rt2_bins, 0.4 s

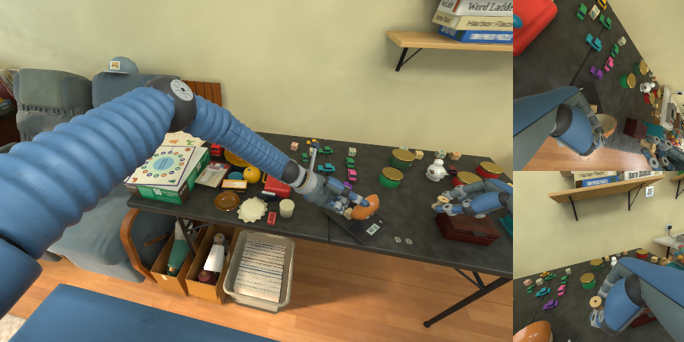R 718 -500 190, 29 58 -76, 90 -45 0, 11, tips 27 49 197, 29 99 200, 11 73 101, -19 69 90. L 699 -243 152, -23 -96 -15, -60 2 80, 0, tips 27 -63 197, 31 -87 200, 11 -72 101, -19 -69 90. Camera 106 13 766, 73 17 -66, 21 -98 -1

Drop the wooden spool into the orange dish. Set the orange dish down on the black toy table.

0 130 181 132 128 127 158 255 129 127 128 128 128 128 128 128 128 128 128 128 117 149 139 161 83 123 255 128 128 128 128 128 128 128 128 128 128 128 128
